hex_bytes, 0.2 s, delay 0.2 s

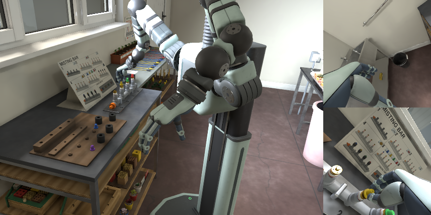R -210 524 1439, -3 100 3, -92 -4 40, 6, tips 13 29 105, 20 50 106, 5 46 105, -8 35 51. L 19 317 491, 0 100 0, 91 0 42, 81, tips 13 10 103, 18 -89 104, 3 -89 105, -11 -90 102. Base. Camera 662, 2 43 90, 100 -5 0

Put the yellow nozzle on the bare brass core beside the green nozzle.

80E7FE81C800800800FFF800800800800800800800800800800800800800800800800800800000800800800800800800800800800800800800800800800
